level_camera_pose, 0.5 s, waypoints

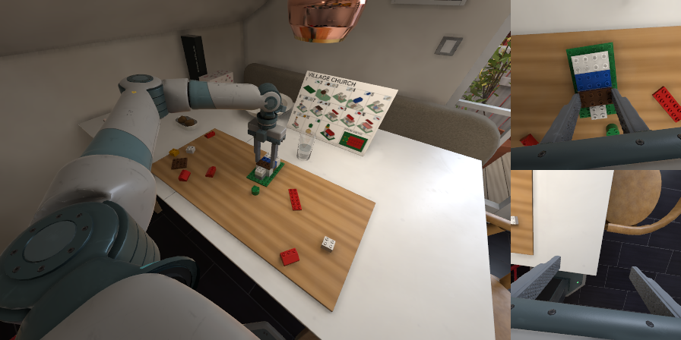R 471 244 11, 0 100 0, 78 0 -62, 128. L 38 503 580, 0 100 0, 84 0 -54, 57. Base. Head 38 43. Camera 575, 0 69 73, 100 0 0
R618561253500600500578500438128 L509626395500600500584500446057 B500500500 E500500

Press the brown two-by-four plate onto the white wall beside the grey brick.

L509626395500600500584500446069
